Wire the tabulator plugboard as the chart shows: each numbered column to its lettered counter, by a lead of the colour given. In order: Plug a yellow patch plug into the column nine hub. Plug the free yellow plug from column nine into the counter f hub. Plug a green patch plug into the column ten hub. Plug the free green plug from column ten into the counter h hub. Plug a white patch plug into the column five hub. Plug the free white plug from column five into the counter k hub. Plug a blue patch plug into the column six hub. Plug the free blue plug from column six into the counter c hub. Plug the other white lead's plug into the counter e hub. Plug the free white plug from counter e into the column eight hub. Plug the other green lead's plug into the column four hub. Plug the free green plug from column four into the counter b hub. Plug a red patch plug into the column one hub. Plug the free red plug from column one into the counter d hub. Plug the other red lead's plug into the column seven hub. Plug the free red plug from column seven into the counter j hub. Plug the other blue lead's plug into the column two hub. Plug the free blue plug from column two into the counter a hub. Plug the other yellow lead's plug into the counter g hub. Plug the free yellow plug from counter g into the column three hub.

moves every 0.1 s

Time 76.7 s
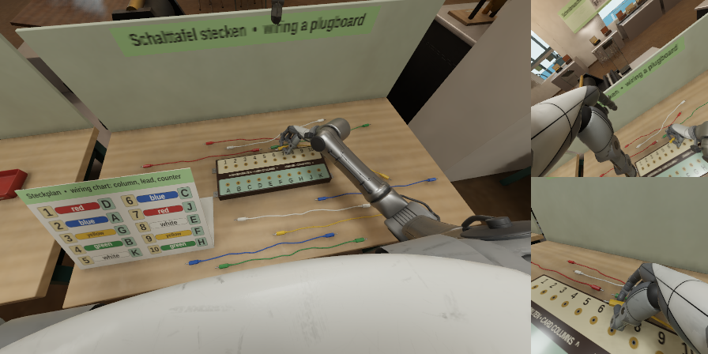C559 R516657378448584482467500594000t518541622i519564623m507549568r489547560e595626287 L502533359500600500518500402074t509510633i516388634m506453580r489456571e423491311 E490559

R501464497506498483500t500509497i502489495
R502467497508497477500t500511496i502488494
R505473496510496473500t500511496
R508479495511496471500t501512496i502487494
R511485494512496471500t500512496
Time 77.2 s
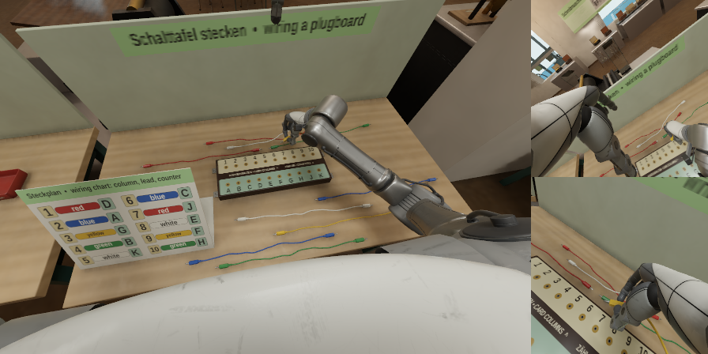C559 R521642377487599495462500593000t518540622i519563623m507549568r489547560e597619297 L502533359500600500518500402074t509510633i516388634m506453580r489456571e423491311 E490559

R514490494512495472500t500512496
R516495493512495472500t501512495
R518499493512496472500t501512495
R516499493513496472500t501512495
R514498493514496472500t501512495
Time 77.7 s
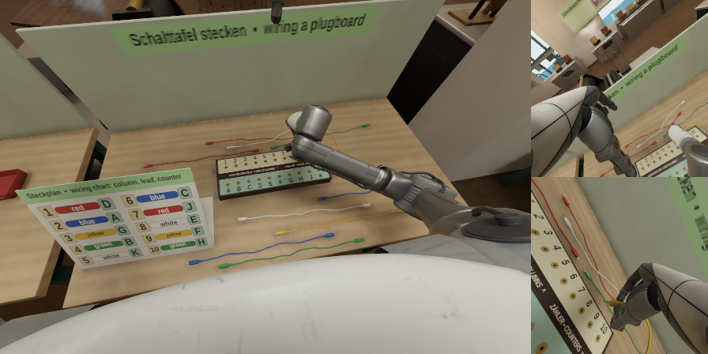C559 R532640375536591519455500589000t518540622i519563624m507549568r489547560e599614302 L502533359500600500518500402074t509510633i516388634m506453580r489456571e423491311 E490559

R511496494514496472500t501512495e498493510
R508496495513496473500t501512495e497493511
R505499495512497477500t501512496e495496509
R504504496510498481500t501512496
R503514497506499489500t501512495
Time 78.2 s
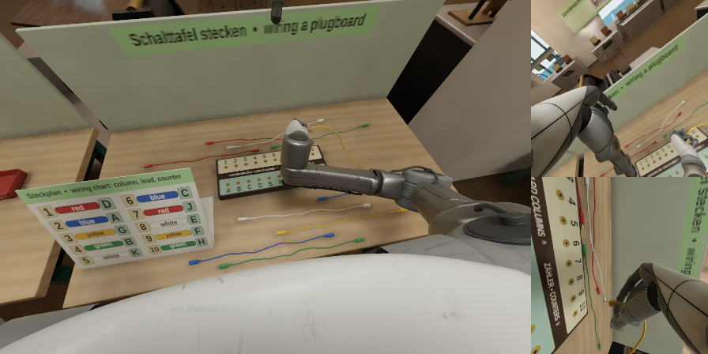C559 R538638374569560540449500586000t518540622i519563624m507549568r489547560e598612305 L502533359500600500518500402074t509510633i516388634m506453580r489456571e423491311 E490559

R502519498t501512495
R500514499t500510496i501489494
Rt500506498i501493497
R499499499t500505499i501494498
Rt500505499
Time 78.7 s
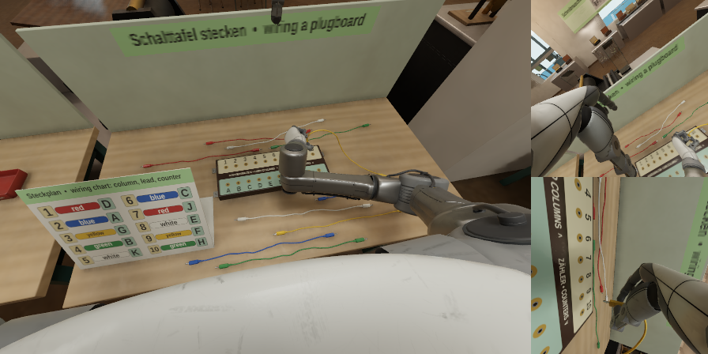C559 R538644374571557541449500586000t518540622i519563624m507549568r489547560e598614304 L502533359500600500518500402074t509510633i516388634m506453580r489456571e423491311 E490559

Rt500506498
Rt500506498i501494497
hold
hold
hold
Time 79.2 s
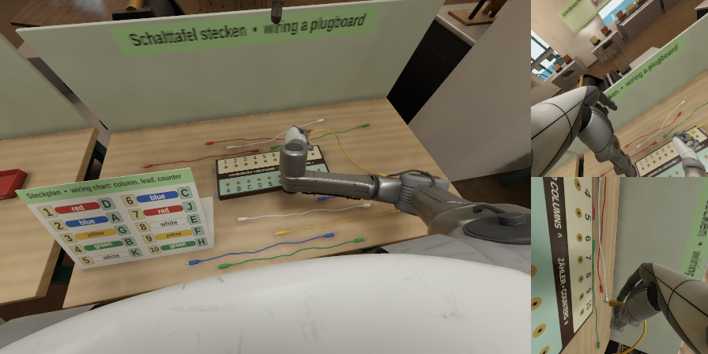C559 R538643374571557541449500586000t518540622i519563624m507549568r489547560e598613304 L502533359500600500518500402074t509510633i516388634m506453580r489456571e423491311 E490559

hold
hold
hold
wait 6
R500507499501500500500
R500515499502500499500
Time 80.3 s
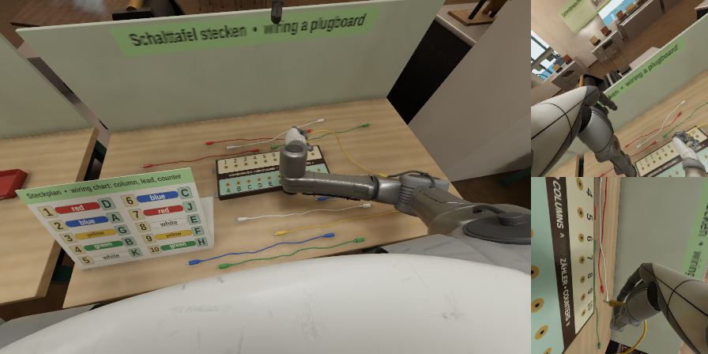C559 R539646374571557542449499586000t518540622i519563624m507549568r489547560e598614303 L502533359500600500518500402074t509510633i516388634m506453580r489456571e423491311 E490559

R501518498502500499500
R501516498502499499500
R501515498e500501498
R500513499501500500500
R499510499
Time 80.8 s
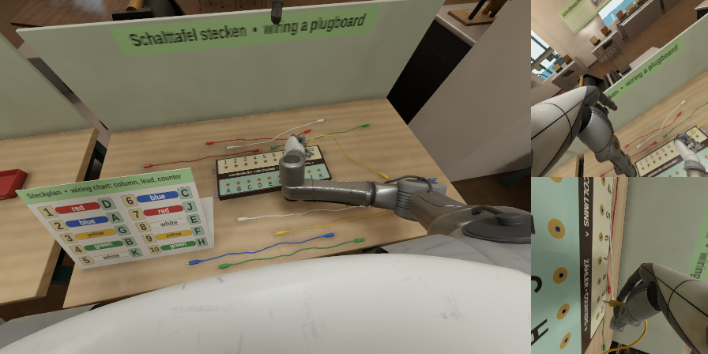C559 R539654374571555543449498586000t518540622i519563624m507549568r489547560e597616301 L502533359500600500518500402074t509510633i516388634m506453580r489456571e423491311 E490559

R499507499
R499505499
R499504499
R499503499
R500502499
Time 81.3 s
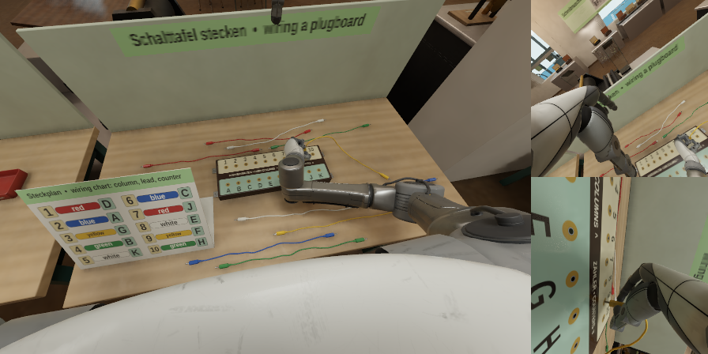C559 R539657374571555543449498586000t518540622i519563624m507549568r489547560e597617300 L502533359500600500518500402074t509510633i516388634m506453580r489456571e423491311 E490559

hold
Rt501508497i501492496
Rt500509497i501491496
Rt501511496i502490495
Rt501512496i502489495
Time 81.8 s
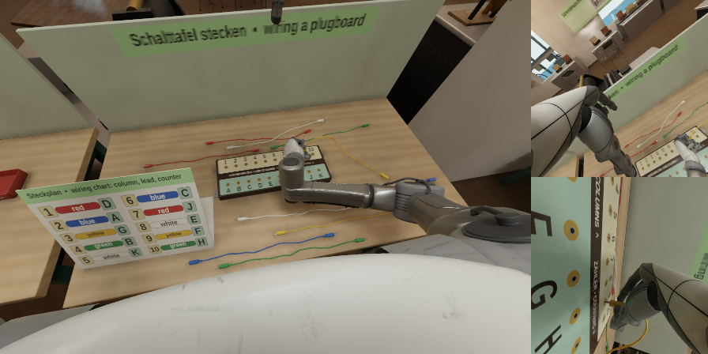C559 R539657374571555544449498586000t518540622i519563624m507549568r489547560e597617300 L502533359500600500518500402074t509510633i516388634m506453580r489456571e423491312 E490559

Rt501513495i502487494
R499501499t502519492i504482490
R499502499t502520491i504480489
R500503499t502521490
R500505499t502522491
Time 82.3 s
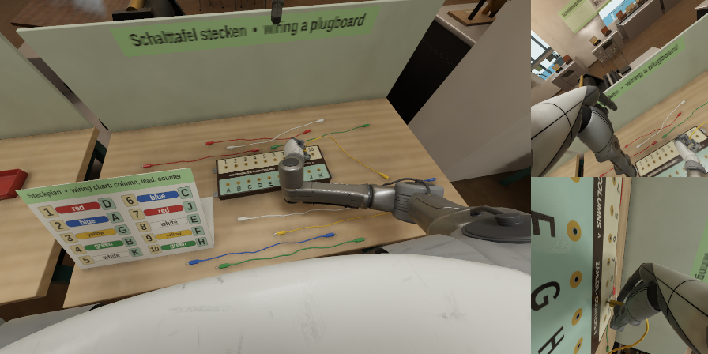C559 R539658374571555543449498586000t518540622i519562623m507549568r489547560e597617300 L502533359500600500518500402074t509510633i516388634m506453580r489456571e423491312 E490559

R500507499t502521491
R500508498t502521490
R500509498t502522490
R500510499t502521491
R500508500t502521491
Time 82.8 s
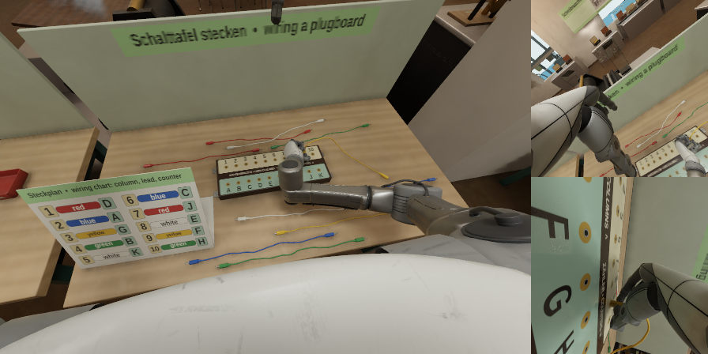C559 R539660374571555544449497586000t518540622i519562623m507549568r489547560e596618300 L502533360500600500518500402074t509510633i516388634m506453580r489456571e423492312 E490559

R500506499t502521491i504480488
R500504499t502521490
R500501499t502521491
R500499499t502521491
Rt502521491
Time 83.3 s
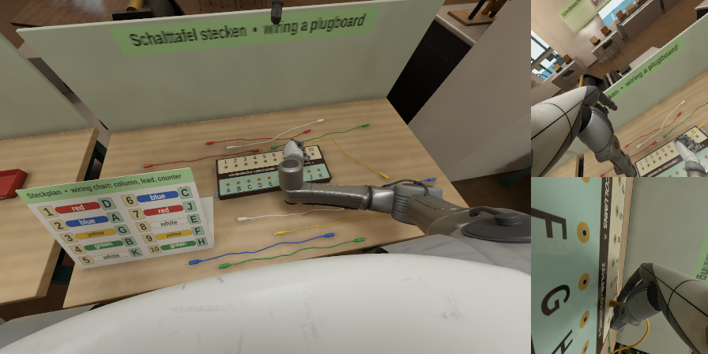C559 R539660374571555543449498586000t518540622i519562623m507549568r489547560e596618299 L502533359500600500518500402074t509510633i516388634m506453580r489456571e423492312 E490559

Rt502521491
Rt502521491
Rt502521490
R500500499t502521490
Rt502521491
Rt502521491
Rt502521491
Rt502521490
Rt502521490
Rt502521491
Rt502521491
Rt502521491
Rt502521491
Rt502521491
Rt502521490
Rt502521490
Rt502521491
Rt502521491
Rt502521491
Rt502521491
Rt502521491
Rt502521491
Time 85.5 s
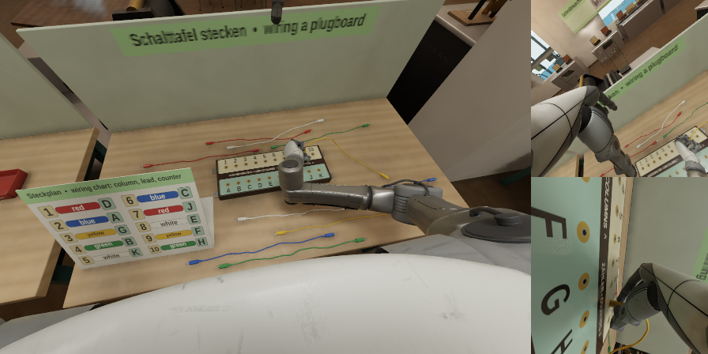C559 R539660374571555544449498586000t518540622i519562623m507549568r489547560e596618299 L502533359500600500518500402074t509510633i516388634m506453580r489456571e423491312 E490559

Rt502521490
Rt502521490
Rt502521491
Rt502521491
Rt502521491
Rt502521491
Rt501514494i502487493
Rt500503499i500497499
Rt500499500i500501500
hold
Rt500499500
Ri500500499
Rt500497500i500503500
Rt499493500i499507500m500499505r500498504
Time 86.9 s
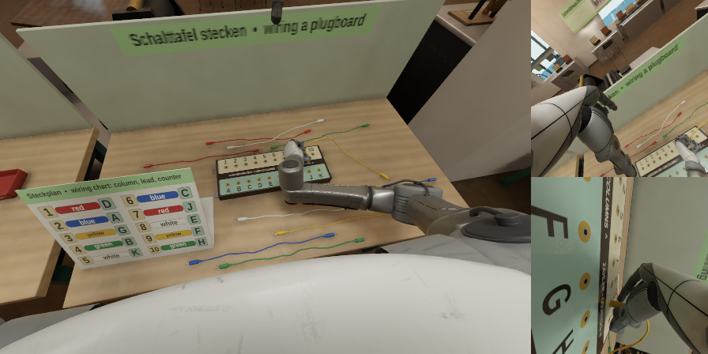C559 R539660374571555543449498586005t517536622i519566623m507549568r489547560e596618299 L502533359500600500518500402074t509510633i516388634m506453580r489456571e423491311 E490559

Rt499493500i499507500m500498508r500497507
Rt499496500i499504500m500498508r500497507
R499495498m500500506r500499506
R497486497m500500504r500500504e500496506
R495476495m500500503e501494508
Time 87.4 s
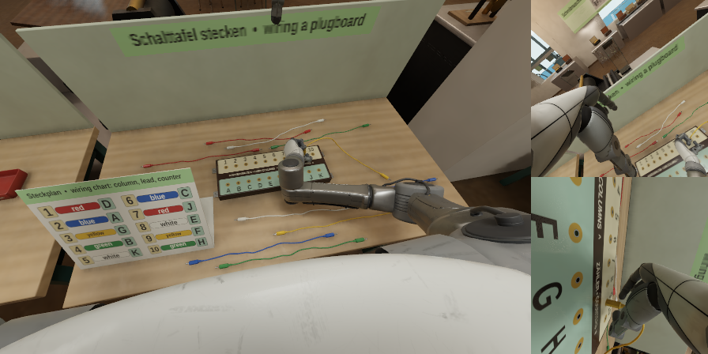C559 R539656373571555544449498586012t516531622i518571623m507547579r489544570e597617300 L502533359500600500518500402074t509510633i516388634m506453580r489456571e423491311 E490559

R495465494m500500502
R499457493r500500501
R508452491500499500500
R518453490499494501500e530478502
R526463491498484503500e553463492
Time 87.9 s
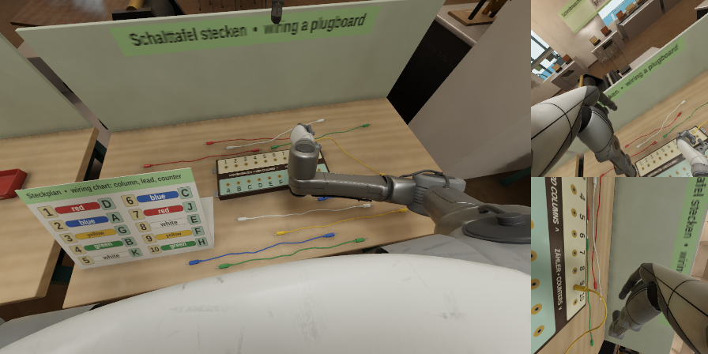C559 R543634369566557548443498582012t516531622i518571623m507547580r489544571e604611302 L502533359500600500518500402074t509510633i516388634m506453580r489456571e423491311 E490559

R530475491496476505500e569450480
R531484491495475505500e569443472
R530489491495476504500e560438470
R528492492495478504500e550436470
R526493493495479504500e540437471
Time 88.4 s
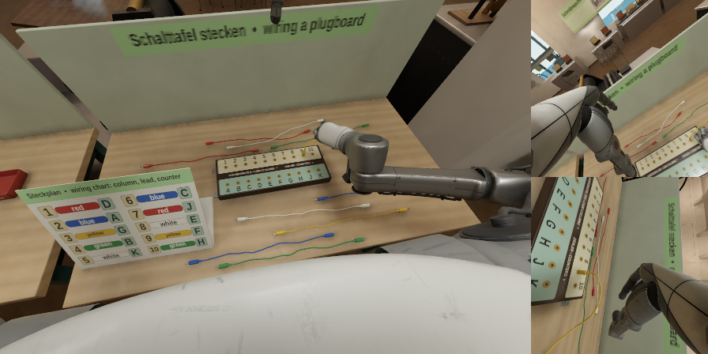C559 R557628366537566565414498551012t516531622i518572623m507547580r489544571e636581288 L502533359500600500518500402074t509510633i516388634m506453580r489456571e422491312 E490559

R526495494495480503500e531439474
R527496494495481503500e524445474
R529497494495481502500
R529498493494481502500
R530498493494481501500
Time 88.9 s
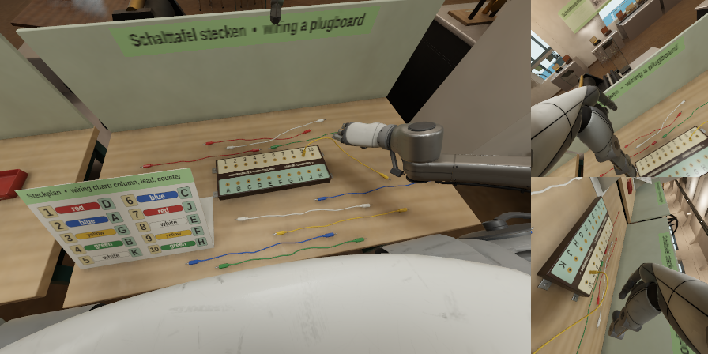C559 R570626363511573568402498518012t516531622i518572623m507547580r489544571e648554275 L502533359500600500518500402074t509510633i516388634m506453580r489456571e422492312 E490559

R531498494494481501500
R533499494494480500500
R534500494494479500500
R534500494493478500500
R534501493493478499500
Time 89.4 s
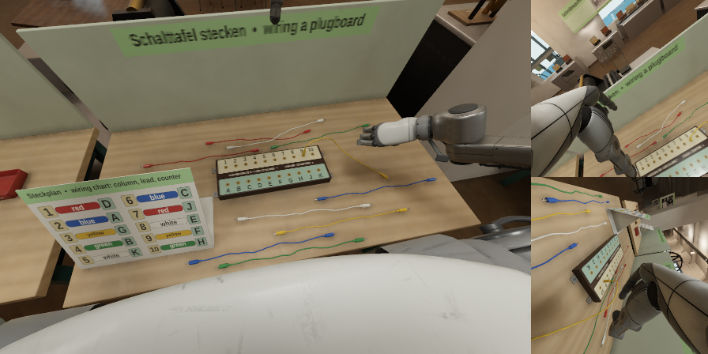C559 R586626360486580559402498480012t516531622i518572623m507547580r489544571e649542271 L502533359500600500518500402074t509510633i516388634m506453580r489456571e422492312 E490559

R534501494493477497500
R533502494493475496500
R532504494492474496500
R530506495492473495500
R528507496493472494500
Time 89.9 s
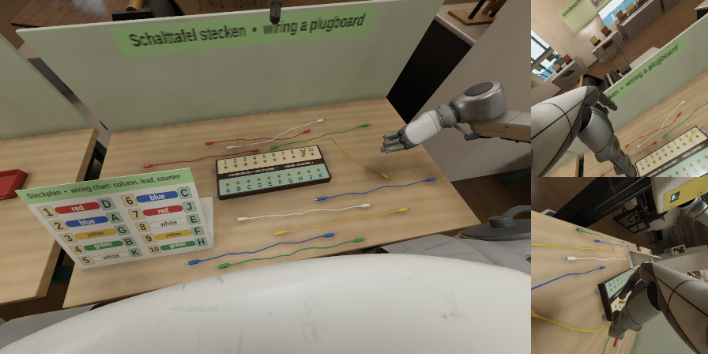C559 R602629357468586538422499437012t516531622i518572623m507547580r489544571e647546279 L502533359500600500518500402074t509510633i516388634m506453580r489456571e422492311 E490559

R526509496493470493500
R523510496493470492500
R520511497494470491500
R517513498495470490500
R514515498496470490500
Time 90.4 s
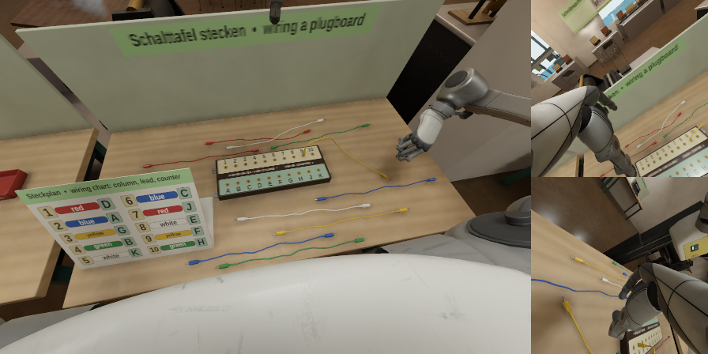C559 R613635354465593512467499406012t516531622i518572623m507547580r489544571e639556295 L502533359500600500518500402074t509510633i516388634m506453580r489456571e422491311 E490559

R512517498497470490500
R510518498499470490500
R508519497500470490500
R507519497500471490500
R506520497501473490500
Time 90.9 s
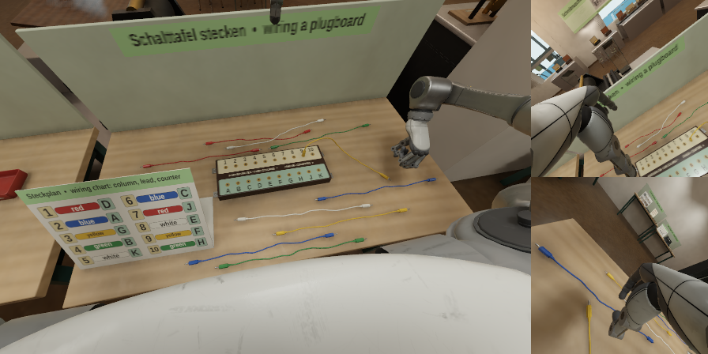C559 R618646353479598496520500402012t516531622i518571623m507547580r489544571e633559305 L502533359500600500518500402074t509510633i516388634m506453580r489456571e422491311 E490559

R505520498502477492500
R503523498502486495500
R502522497501493497500
R501513497
hold
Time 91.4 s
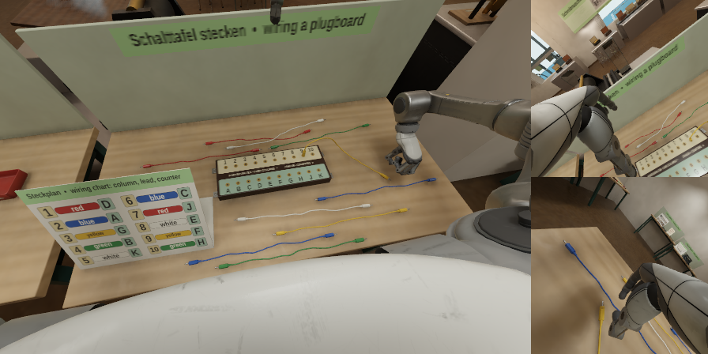C559 R620656352485599494538500408012t516531622i518572623m507547580r489544571e630563308 L502533359500600500518500402074t509510633i516388634m506453580r489456571e422491311 E490559

hold
hold
hold
hold
hold
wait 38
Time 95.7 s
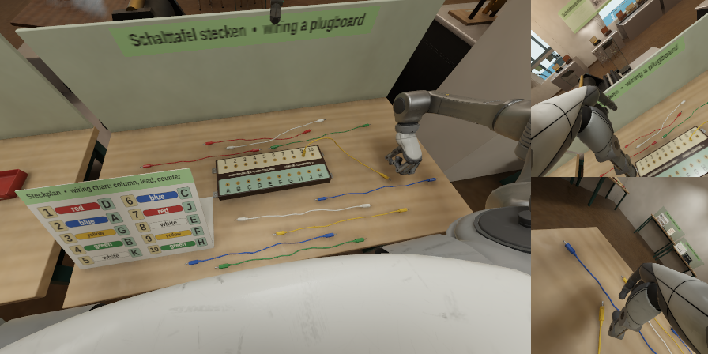C559 R620656352486599494538500408012t516531622i518572623m507547580r489544571e630563308 L502533359500600500518500402074t509510633i516388634m506453580r489456571e422491311 E490559

R501486496
R503474490
R505475476500501500500
R506484462500503498500
R504493459502511493500
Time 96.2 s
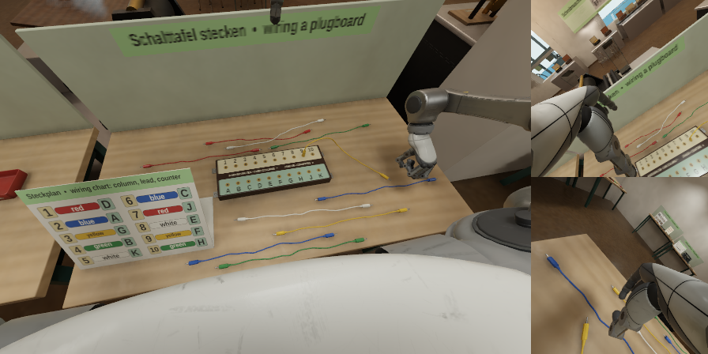C559 R623647341489599496535500406012t516531622i518572623m507547580r489544571e637554300 L502533359500600500518500402074t509510633i516388634m506453580r489456571e422491311 E490559

R500500465503520488500
R495503479502524485500
R492503492501525484500
R489502504500526483500
R488502511499525483500
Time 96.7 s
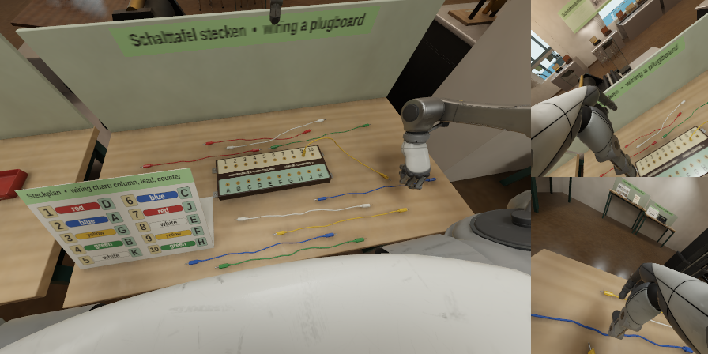C559 R621648336517599498491500400012t516531622i518572623m507547580r489544571e638554297 L502533359500600500518500402074t509510633i516388634m506453580r489456571e422492311 E490559

R488503517497525484500
R489504522496525484500
R489506529495524485500
R489508534494523485500
R490510533493521487500
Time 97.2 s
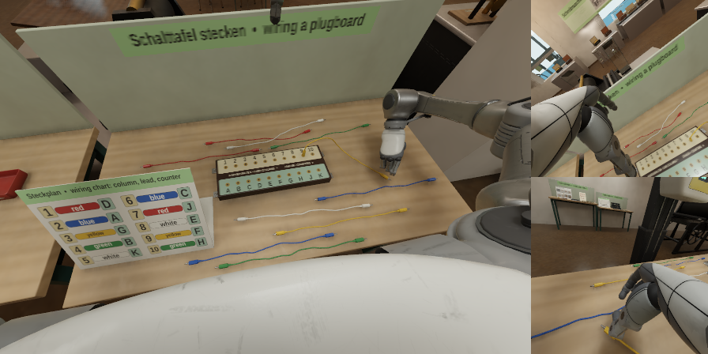C559 R616652350538589475448499415012t516531622i518572623m507547580r489544571e625567313 L502533359500600500518500402074t509510633i516388634m506453580r489456571e422491311 E490559

R492510529494518489500
R495511521495514491500
R498512513497510493500
R501514506499505496500
R503515501500501498500
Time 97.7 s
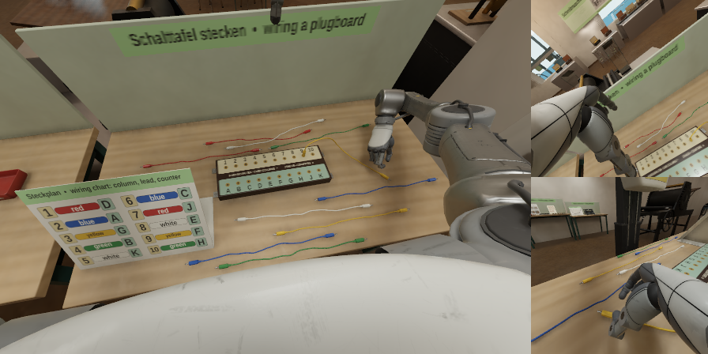C559 R615659358541582460431499428012t516531622i518571623m507547580r489544571e604580326 L502533359500600500518500402074t509510633i516388634m506453580r489456571e422491311 E490559

R502510498
R500503498
hold
hold
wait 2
R499498496
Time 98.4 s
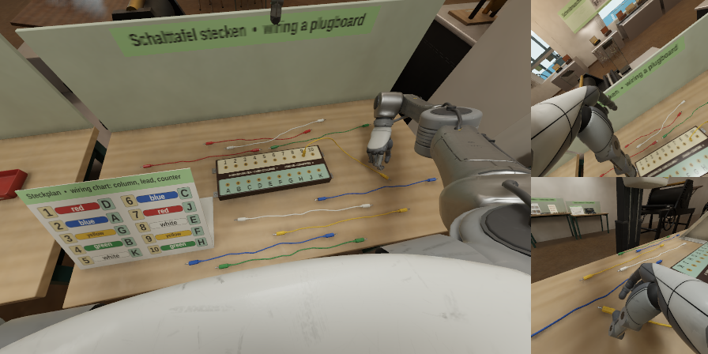C559 R616661359542582461432500427012t516531622i518572623m507547580r489544571e600582327 L502533359500600500518500402074t509510633i516388634m506453580r489456571e422491311 E490559

R499497496
hold
hold
R498498497
hold
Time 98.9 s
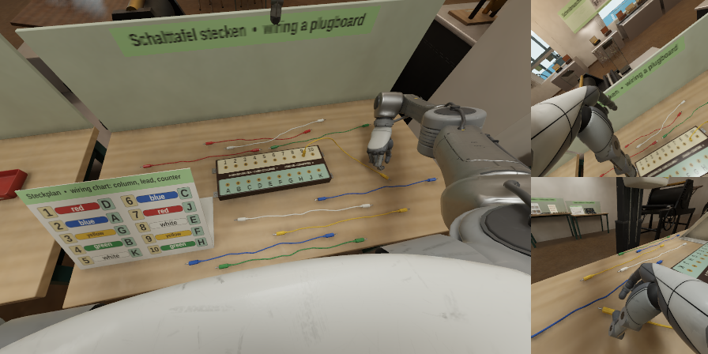C559 R616660358542582461432500427012t516531622i518572623m507547580r489544571e601582326 L502533359500600500518500402074t509510633i516388634m506453580r489456571e422491311 E490559

hold
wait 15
R501505493
R503511488
R504515487
R503515489
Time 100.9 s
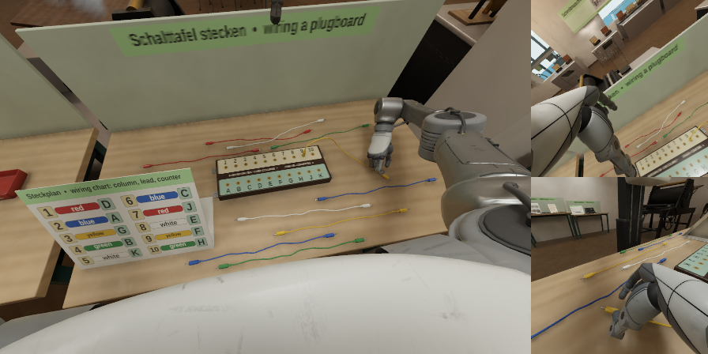C559 R617665355542582461432500427012t516531622i518571623m507547580r489544571e602584325 L502533359500600500518500402074t509510633i516388634m506453580r489456571e422491311 E490559

R502516490
R501514492
R500511495500499500500
R499506496
R498501497
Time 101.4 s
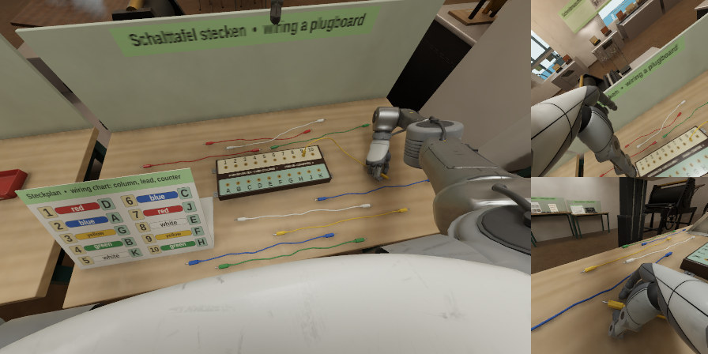C559 R619672353542582460432500427012t517531621i518571623m507547580r489544571e597590325 L502533359500600500518500402074t509510633i516388634m506453580r489456571e422491311 E490559

Rt500503501i500497501
Ri500496501
Rt500504501
Rt501504500i501495500
Rt501504500i501495500
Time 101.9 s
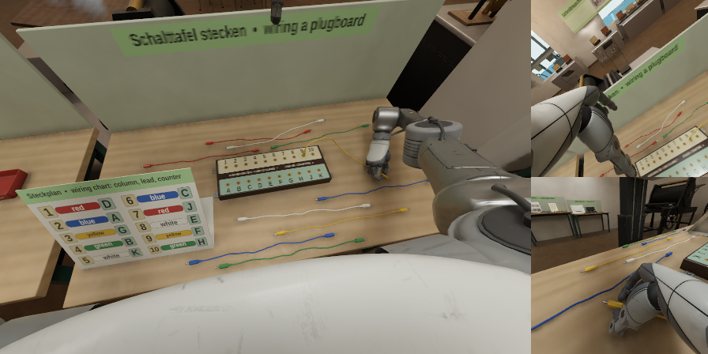C559 R619672353542582461432500427006t517534622i518567624m507547580r489544571e596590325 L502533359500600500518500402074t509510633i516388634m506453580r489456571e423491311 E490559

Rt501504500
Ri500496501
Rt500503501i500496501
Rt500501500i500498499
Rt501506498i501494497m500500498r500500497
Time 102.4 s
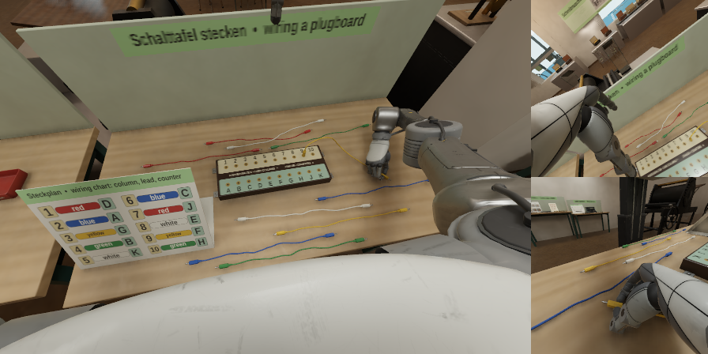C559 R619672353542582461432500427001t517537622i519563624m507547580r489544571e596590325 L502533359500600500518500402074t509510633i516388634m506453580r489456571e423491311 E490559

Rt501511496i502490494m500500496
Rt501512496i502489494r500500497
Rt501513496i502489494m500500497r500500497
Rt501512497m500500497r500500497
Rt501512497m500500497r500500497
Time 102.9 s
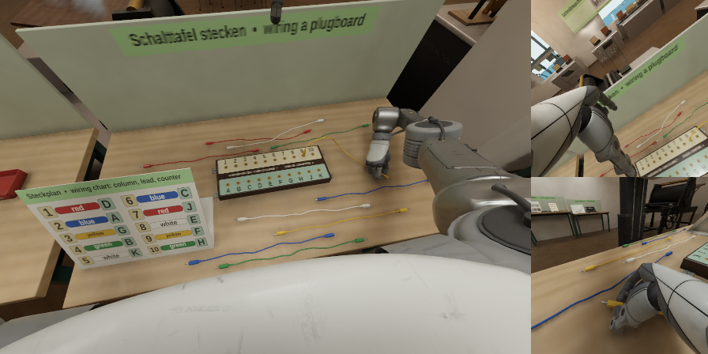C559 R619672353542582461432500427000t518538621i520561623m507547575r489544566e596590325 L502533359500600500518500402074t509510633i516388634m506453580r489456571e423491311 E490559

Rt501511497i501489495m500500497r500501497
Rt501511496m500500497r500501497
Rt501511496m500500497r500501497
Rt501512496m500500497
Rt501512497m500501498r500501498
Rt501511497m500501498
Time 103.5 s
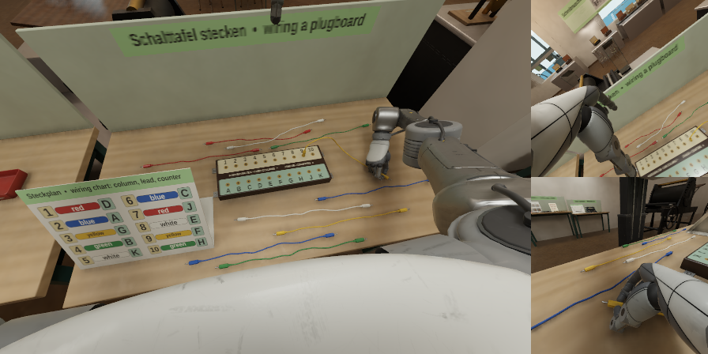C559 R619672353542582461432500427000t518539621i519561623m507547569r489546561e596590325 L502533359500600500518500402074t509510633i516388634m506453580r489456571e423491311 E490559

Rt501511497m500501499r500501499
Rt501511496m500501499
Rt501511496
Rt501512496
Rt500512497
Rt500511497
Rt500511496
Rt500511496
R498495497t500511496
R497488497t500512497
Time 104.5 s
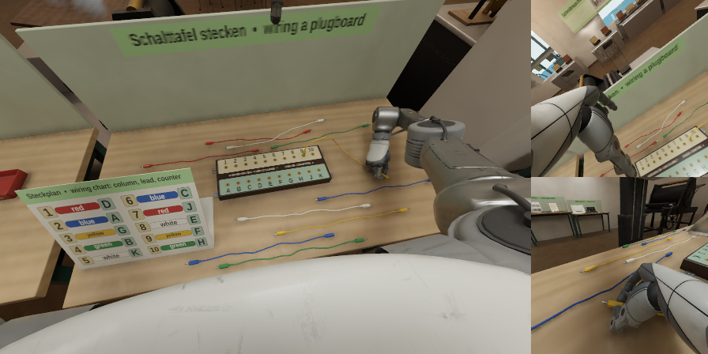C559 R618672353542582461432500426000t518539621i519561623m507549568r489546560e597589325 L502533359500600500518500402074t509510633i516388634m506453580r489456571e423491311 E490559

R496479497t500509498i502491496
R493472496501501501500t500509497i502492496
R489465496505503505500t500510496i502490495
R483460496510505510500t501511495i502489494
R477457495514507515500t500511496
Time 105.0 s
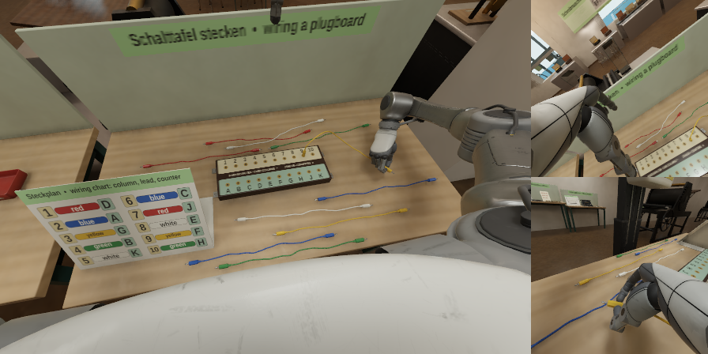C559 R612656352533589469429501429000t518539621i520562623m507549568r489546560e617575317 L502533359500600500518500402074t509510633i516388634m506453580r489456571e422491311 E490559

R469457495517508518500t501512496i502488494
R459463494519508519500t501512496
R450472494519508518500t501512496e527482471
R445480494517508516500t501512496
R442486495516507515500t501512496i500488494
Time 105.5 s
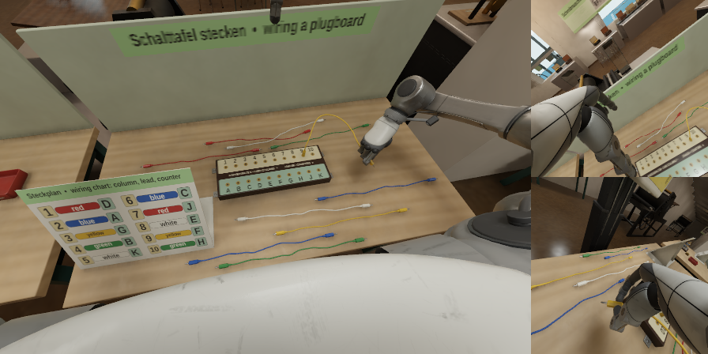C559 R586641352504600498421502439000t518539622i521561623m507549568r489546560e635563300 L502533359500600500518500402074t509510633i516388634m506453580r489456571e422491311 E490559

R441492495516506514500t501512496
R441495494515506513500t501512496
R440497494514505511500t501512495
R440498494514505511500t501512495
R439498494515505511500t501512495
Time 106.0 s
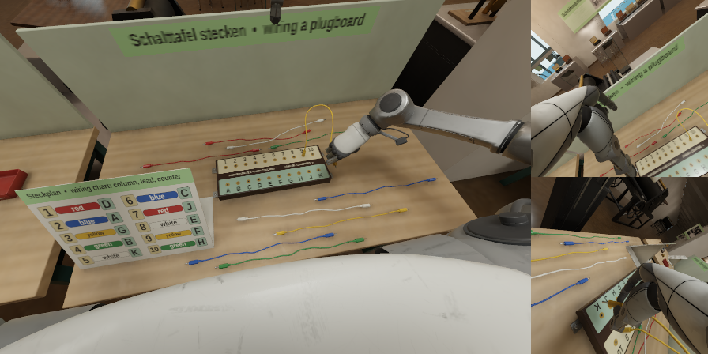C559 R555640350486596525415501448000t518539622i519562623m507549568r489546560e637566295 L502533359500600500518500402074t509510633i516388634m506453580r489456571e422491311 E490559

R439498494517506511500t501512496
R440498494519506511500t501512496
R442497494520506512500t501512496
R447496493521506512500t501512495
R455495494521507511500t501512495
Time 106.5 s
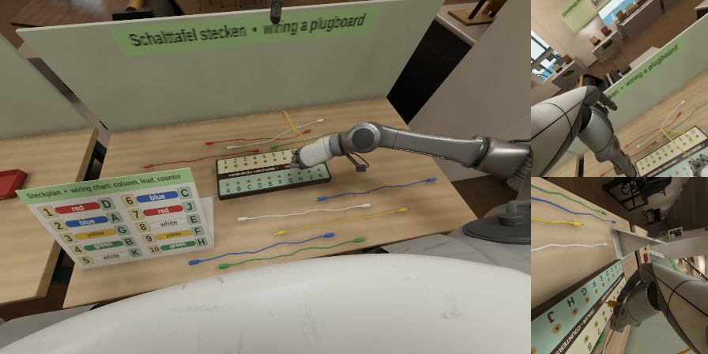C559 R525638349474577558409501458000t518539622i519562623m507549568r489546560e634575297 L502533359500600500518500402074t509510633i516388634m506453580r489456571e422491311 E490559

R466494494519506509500t501512495
R474496494516504508500t501512496
R479500495513503506500t501512496
R482506496510503504500t501512496
R487515498t501512496
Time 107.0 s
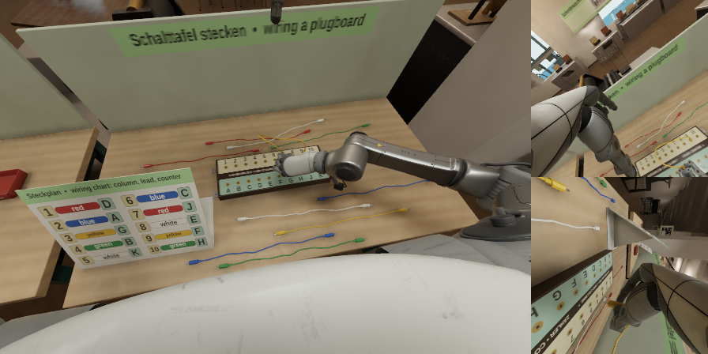C559 R513639349471558576406500465000t518539622i519562623m507549568r489546560e629590292 L502533359500600500518500402074t509510633i516388634m506453580r489456571e423491312 E490559

R491518498502500501500t501512495
R495512498t500510496i502490495
Rt500505498i501494497
Rt500505499i501495498
Rt500505499
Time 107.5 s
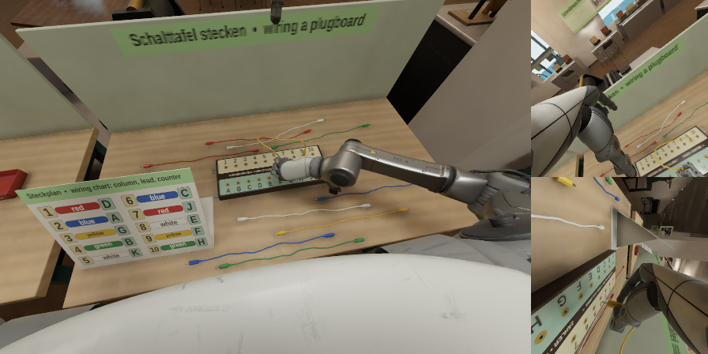C559 R512643349471557577406500465001t518538622i519562624m507549568r489546560e627595291 L502533359500600500518500402074t509510633i516388634m506453580r489456571e423491311 E490559

Rt500505498
Rt500506498
R499500501t500506498
Rt500505498
Rt500505498
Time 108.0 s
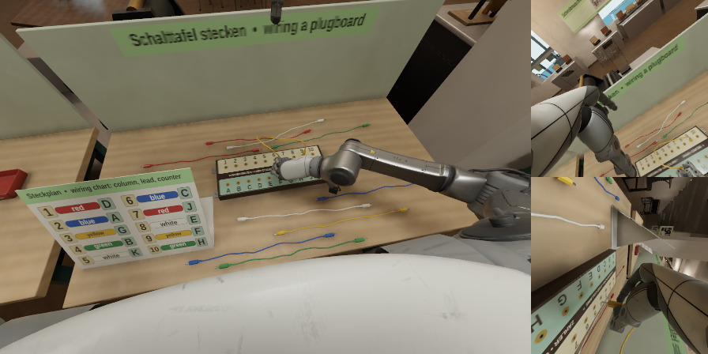C559 R512643349471557576406500465001t518538622i519562624m507549568r489546560e627595292 L502533359500600500518500402074t509510633i516388634m506453580r489456571e423491311 E490559

Rt500505498
Rt500505498
Rt500505498
Rt500505498
Rt500505499
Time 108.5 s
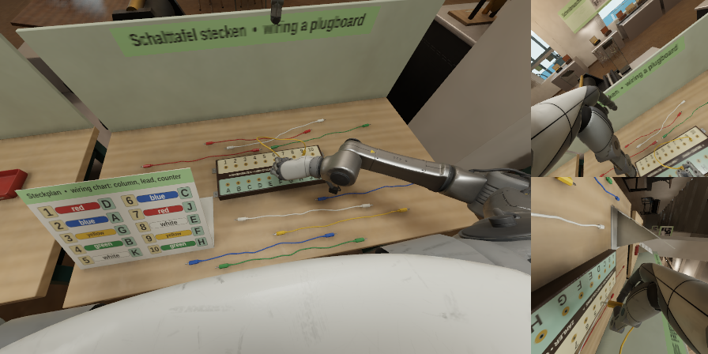C559 R512643349471557577406500465001t518538621i519562624m507549568r489546560e627595292 L502533359500600500518500402074t509510633i516388634m506453580r489456571e423491311 E490559

Rt500505499
Rt500505499
Rt500506498
Rt500506498
Rt500506498
Rt499505498
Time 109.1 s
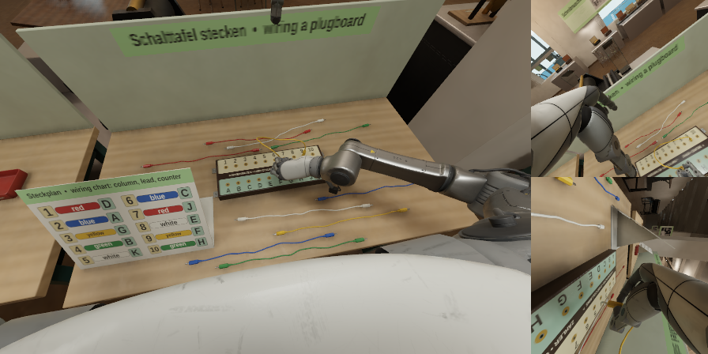C559 R512643349471557577406500465001t518538622i519562624m507549568r489546560e627595292 L502533359500600500518500402074t509510633i516388634m506453580r489456571e423491311 E490559

Rt499505498
Rt499505498
Rt499505498
Rt499505498
Rt499505499
